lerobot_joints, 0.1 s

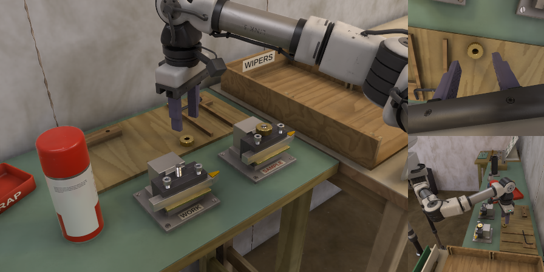R joints 64 89 -80 84 -93 99 9, 777 -221 870, 1 0 -100, -19 98 0, 48. Torso joints 553. Base. Camera 291 246 1267, 57 -61 -55, -74 -67 -2
{"j1.pos": 64.1, "j2.pos": 88.7, "j3.pos": -79.7, "j4.pos": 84.4, "j5.pos": -92.7, "j6.pos": 99.4, "j7.pos": 8.8, "grip.pos": 44, "t1.pos": 553.1, "forward.pos": 0.0, "left.pos": 0.0, "turn_left.pos": 0.0}

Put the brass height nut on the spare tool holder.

{"j1.pos": 64.1, "j2.pos": 86.3, "j3.pos": -80.5, "j4.pos": 84.6, "j5.pos": -95.0, "j6.pos": 98.7, "j7.pos": 6.8, "grip.pos": 44, "t1.pos": 561.6, "forward.pos": -0.1, "left.pos": 0.0, "turn_left.pos": 0.0}
